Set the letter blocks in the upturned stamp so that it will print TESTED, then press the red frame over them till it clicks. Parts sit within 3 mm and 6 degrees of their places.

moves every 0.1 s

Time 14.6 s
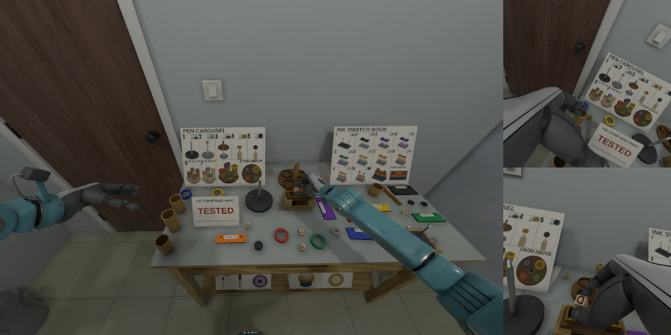C541 R548627367447579531522477595009t515528624i516559625m506545563e603593264 L424585321578554531554466423096t515512623i521394624m504394625e383588224

R496501509503484507500e517468522
R499501507502489505500e512472519
R497502504501491504500e507476518
R491502502501491505500e505470523
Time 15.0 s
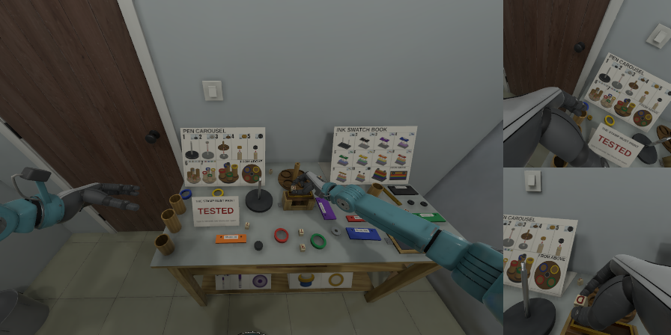C541 R546628369436573524508475597009t516528624i516559625m506545563e609582272 L424586321578554531554466423096t515512623i521394624m504394625e383588224

R497502504501493504500
R498507503500495504500
R497512500500495503500e489464531
R503510501500495502500e484465530
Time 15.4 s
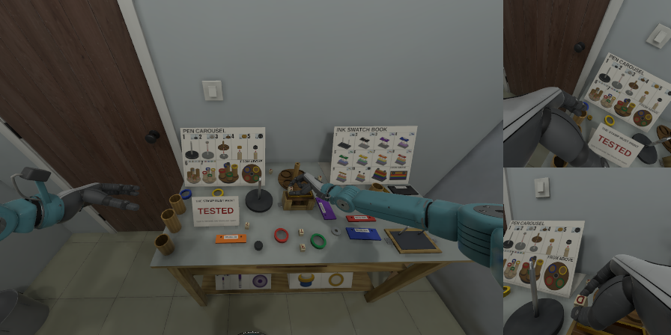C541 R544630370430569519501474597009t516528624i516559625m506545563e607567284 L424586321578554531554466423096t515512623i521394624m504394625e383588224

R511503503501497500500e489473520
hold
R502502499
hold
